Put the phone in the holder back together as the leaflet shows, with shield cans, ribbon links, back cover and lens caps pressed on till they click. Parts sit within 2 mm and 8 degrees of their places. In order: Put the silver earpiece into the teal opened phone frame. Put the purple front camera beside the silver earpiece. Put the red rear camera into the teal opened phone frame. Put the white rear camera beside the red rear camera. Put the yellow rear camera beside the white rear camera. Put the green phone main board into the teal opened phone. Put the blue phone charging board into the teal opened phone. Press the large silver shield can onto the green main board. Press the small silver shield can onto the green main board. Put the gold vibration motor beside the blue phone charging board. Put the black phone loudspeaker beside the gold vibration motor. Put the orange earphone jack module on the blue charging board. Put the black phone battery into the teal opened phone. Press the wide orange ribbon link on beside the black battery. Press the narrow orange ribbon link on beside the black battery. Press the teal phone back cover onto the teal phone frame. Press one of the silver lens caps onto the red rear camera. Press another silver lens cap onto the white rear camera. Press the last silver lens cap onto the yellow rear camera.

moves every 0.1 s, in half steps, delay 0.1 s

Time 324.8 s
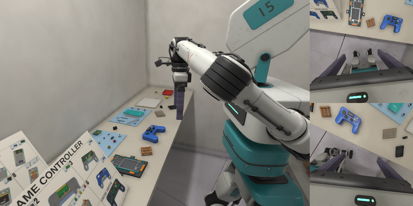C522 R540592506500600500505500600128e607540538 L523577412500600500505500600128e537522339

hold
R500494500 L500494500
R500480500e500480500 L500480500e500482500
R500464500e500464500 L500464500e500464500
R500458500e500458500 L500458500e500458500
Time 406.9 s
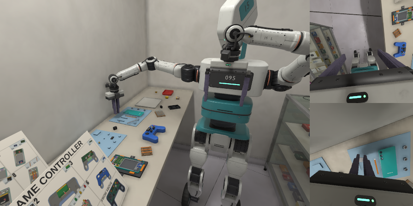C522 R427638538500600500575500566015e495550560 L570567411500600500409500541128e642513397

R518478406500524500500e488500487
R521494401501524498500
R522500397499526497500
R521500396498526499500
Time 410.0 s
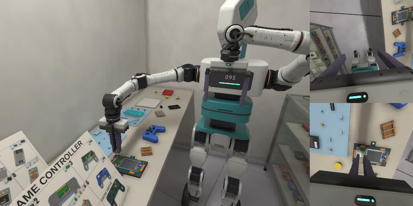C522 R451634418500600500595500467015e477565489 L570567411500600500409500541128e643512397

hold
hold
R500508500
R498518499500502500500
R496532498
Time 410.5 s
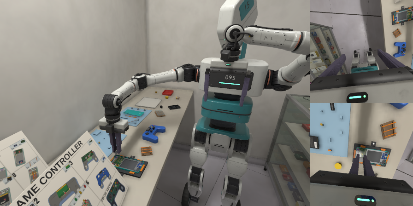C522 R451635419500600500595500467015e477565489 L570567411500600500409500541128e643512397

R496542498
R498542499
R501532498
R500524500
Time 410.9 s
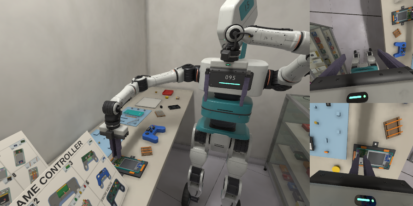C522 R451643418500600500594500467015e478568488 L570567411500600500409500541128e643512397

R500516500
R500508500
hold
hold
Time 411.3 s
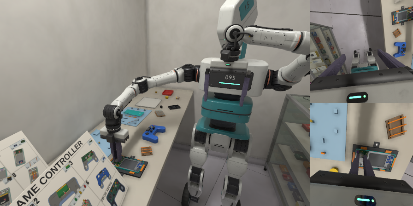C522 R451647418500600500594500467015e478570487 L570567411500600500409500541128e643512397

R500500500500500500503
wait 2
R499496497
R497492492
R496492489
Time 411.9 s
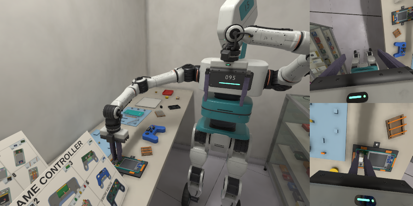C522 R451646418500600500594500467018e478569487 L570567411500600500409500541128e643512397

R497496487
R497500492
hold
hold
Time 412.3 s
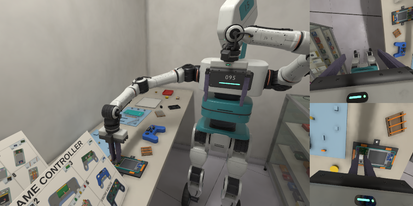C522 R450645416500600500594500467018e479569484 L570567411500600500409500541128e643512397

R500500500500500500482
hold
hold
hold
hold
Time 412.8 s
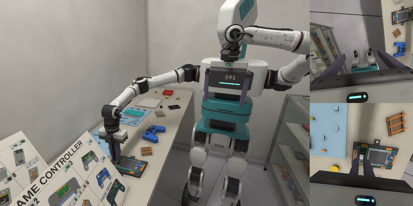C522 R450645416500600500594500467003e479569484 L570567411500600500409500541128e643512397

hold
hold
R500508500
R500514500
R500518500
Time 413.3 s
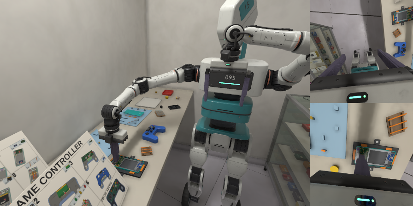C522 R450646416500600500594500467000e479569484 L570567411500600500409500541128e643512397

R500518500
R500518500
R500518500
hold
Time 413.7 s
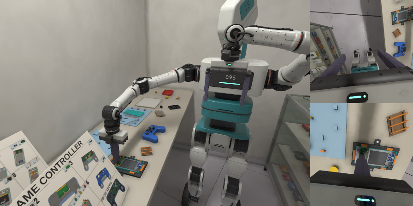C522 R450647416500600500594500467000e479570484 L570567411500600500409500541128e643512397

hold
R500506500
R499490502
R498460508
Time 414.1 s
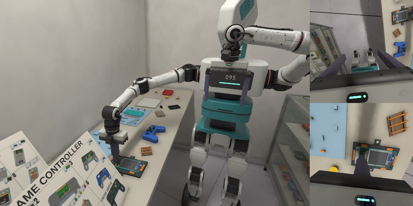C522 R450647416500600500594500467000e479570484 L570567411500600500409500541128e643512397

R497434519498502499500
R491440549498508499500
R486462578500512500519
R483482597500512500500
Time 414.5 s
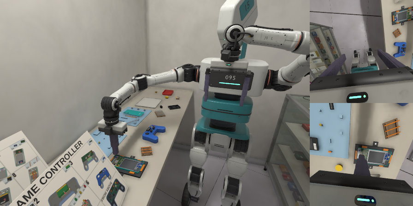C522 R449636421500600500593500464000e476566491 L570567411500600500409500541128e643512397

R485496602501512498500
R482500603501514498500
R482500603501514498500
R482500603501514498500
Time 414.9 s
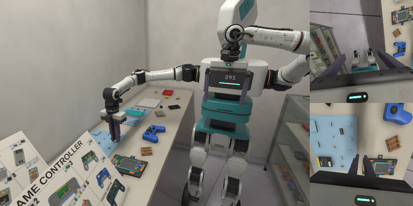C522 R445634444500600500589500455019e475563513 L570567411500600500409500541128e643512397

R485502602501514498500
R482500603500514500500
R482500603500512500500
R482500603501512498500
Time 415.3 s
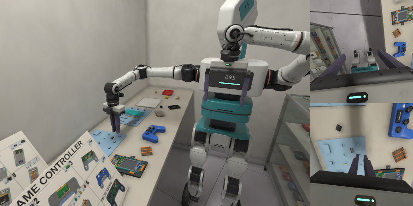C522 R441634467500600499584500445019e478558532 L570567411500600500409500541128e643512397

R483500601501514498500
R482500603502514501500e530484560
R482500603502514501500
R483500601500514500500
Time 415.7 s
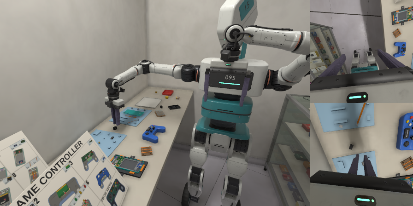C522 R437634490500600500578500437019e485553547 L570567411500600500409500541128e643512397

R482502603501514498500
R482506598501512498500
R485514589500512500500
R489528566500508500500
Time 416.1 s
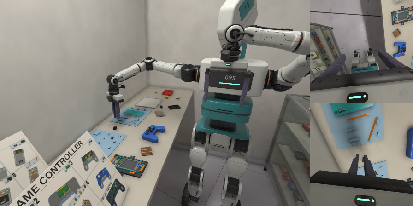C522 R433634512501600500571499430019e491549556 L570567411500600500409500541128e643512397

R493538541502504501500
R496534521502504501500
R499524506
hold
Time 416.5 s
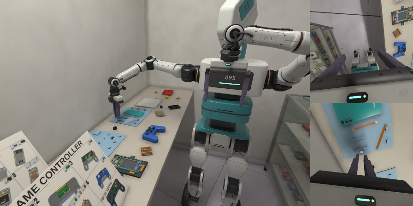C522 R431641523500600500567499426019e493549557 L570567411500600500409500541128e643512397

R500502500
hold
hold
R500508500500498500500
R500518500
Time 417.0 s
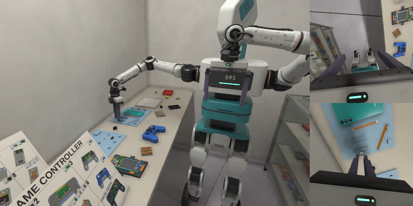C522 R431643523500600500567500426019e492549557 L570567411500600500409500541128e643512397

R499526497e496510496
R499530497e496514496
R498526499e493508492
R501516503
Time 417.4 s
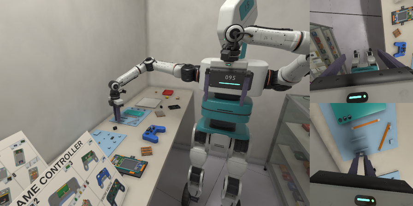C522 R431648522500600500568500427019e491551556 L570567411500600500409500541128e643512397

R500506500
R500502500
hold
R500502500500498500492
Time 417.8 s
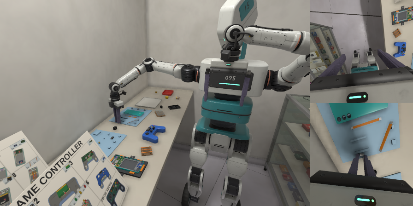C522 R431650523500600500568500426019e491551555 L570567411500600500409500541128e642513397

hold
R500502500500500500500
hold
hold
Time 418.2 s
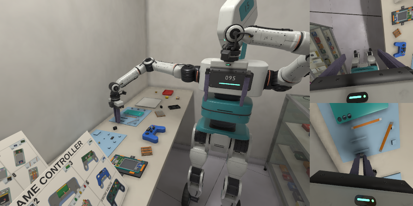C522 R431650523500600500568500427013e491551555 L570567411500600500409500541128e642513397

hold
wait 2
R500488500
R501472498
R502446492500496500500
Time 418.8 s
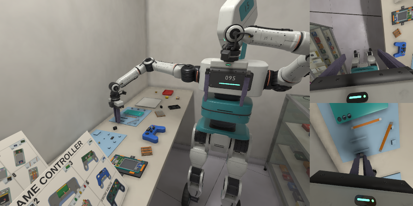C522 R431649523500600500568500427013e491551556 L570567411500600500409500541128e642513397

R504428479500488500500
R513440448500470500500
R520462416500452500500
R522482399501442498500
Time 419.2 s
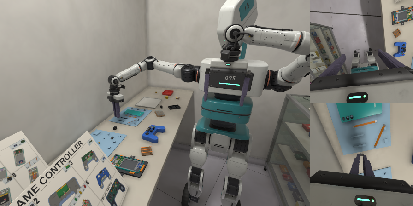C522 R432636517500600500576500435013e493549557 L570567411500600500409500541128e642513397

R524496394501438498500
R525500392500436500500
R524500394500438500500
R525500392498438499500
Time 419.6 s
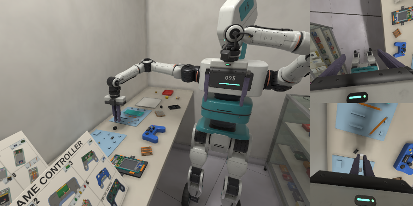C522 R437634494500600500597500477013e486552549 L570567411500600500409500541128e642513397

R523502391498438499500
R523500391500438500500
R525500392500438500500e472524426
R524500394500438500500e475518420
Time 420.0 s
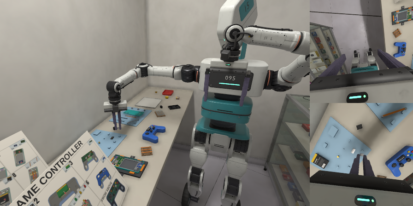C522 R443634469500600500597500526013e479558535 L570567411500600500409500541128e642513397

R524500394500438500500
R523500391498438499500
R522502393497438501500
R523504395499440502500
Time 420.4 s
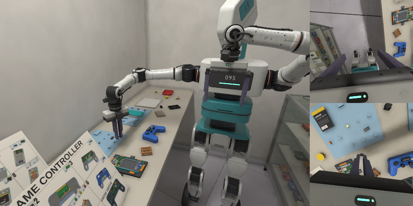C522 R449634445501600501573499568013e475562515 L570567411500600500409500541128e642513397

R522508402500444500500
R517524426500456500500
R511538452499470502500
R505536476497486501500
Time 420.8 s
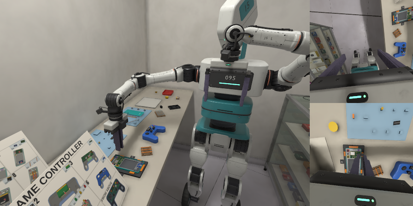C522 R453636424501600501539499592013e476566495 L570567411500600500409500541128e642512397

R502526492497496501500
R498514499
hold
hold
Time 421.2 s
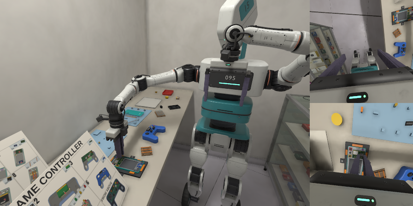C522 R454642421500600500533500594013e477568492 L570567411500600500409500541128e642512397

hold
R502508501
R502516501
R500518500
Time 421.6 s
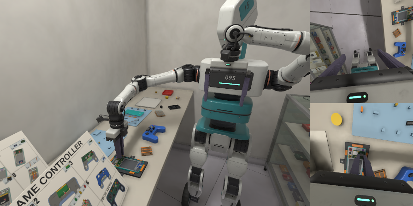C522 R454644421500600500533500594013e476568493 L570567411500600500409500541128e642513397

R500514500
R500508500
hold
hold
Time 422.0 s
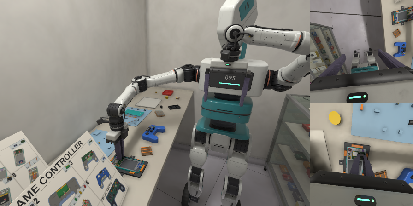C522 R454646421500600500533500594013e477569492 L570567411500600500409500541128e643513397

R500500500500500500504
hold
hold
R497496501
R492494503
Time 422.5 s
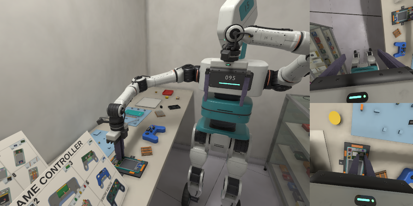C522 R454646421500600500533500594017e477569492 L570567411500600500409500541128e643513397

R488494505
R488498505
R492500503
hold
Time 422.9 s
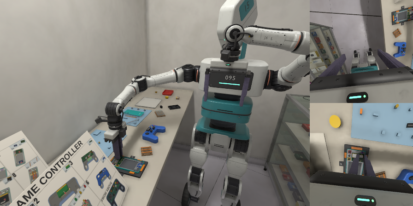C522 R452645422500600500533500594017e477569493 L570567411500600500409500541128e642513397

hold
R500500500500500500483
hold
hold
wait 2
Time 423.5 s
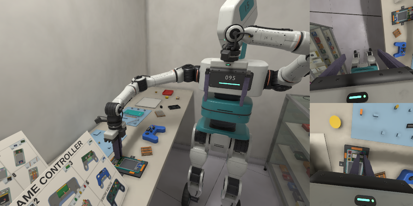C522 R452645422500600500533500594003e477569493 L570567411500600500409500541128e642513397

hold
R500502500
R500508500
R500514500
R500516500
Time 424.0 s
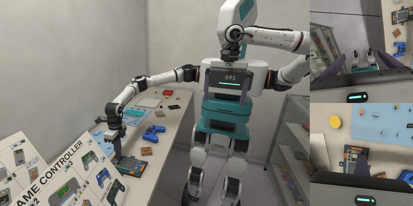C522 R452646422500600500533500594000e477569492 L570567411500600500409500541128e642513397

R500518500
hold
R500518500
hold
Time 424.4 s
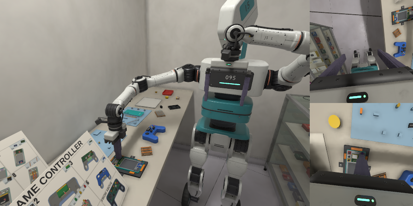C522 R452647422500600499533501594000e477570492 L570567411500600500409500541128e642512397

hold
R500506500
R499492502
R496462504500504500500
R489436513500510500500
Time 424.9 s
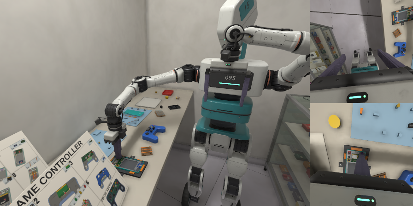C522 R451647422500600500533500594000e477569492 L570567411500600500409500541128e643513397

R470440532500526500500
R450460551500542500521
R436480566501552498500
R429494570500556500500
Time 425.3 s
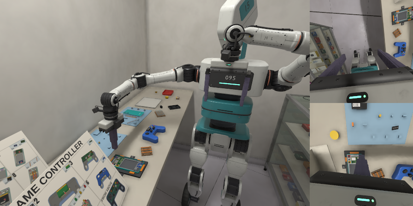C522 R445635429500600500551500586000e475565498 L570567411500600500409500541128e643513397

R428500571500558500500
R431500571500558500500
R433500567502556501500
R436502564502552501500
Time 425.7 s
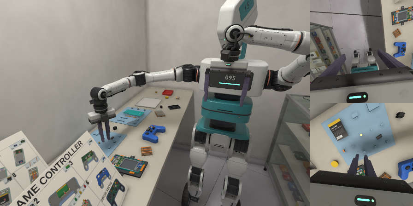C522 R429634445501600500583500555021e475564505 L570567411500600500409500541128e643513397

R449502553500542500500
R460504540499532502500
R473508527501522503500
R486508515502512501500
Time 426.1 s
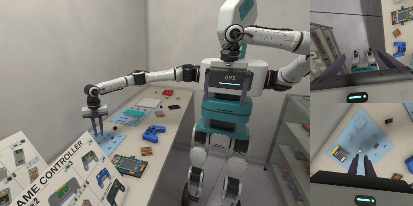C522 R417634457501600499597499525021e474564505 L570567411500600500409500541128e643513397

R493506505
hold
hold
hold
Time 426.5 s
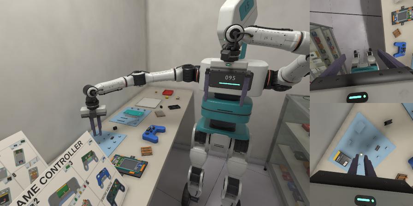C522 R415635459501600500598499519021e475564504 L570567411500600500409500541128e643513397

R502514501
R502530501
R500544500
R500550500
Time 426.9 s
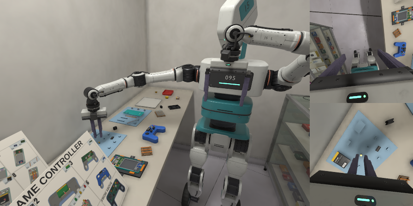C522 R415640459500600500598500520021e475565504 L570567411500600500409500541128e642513397

R500540500
R500526500
R500512500
hold
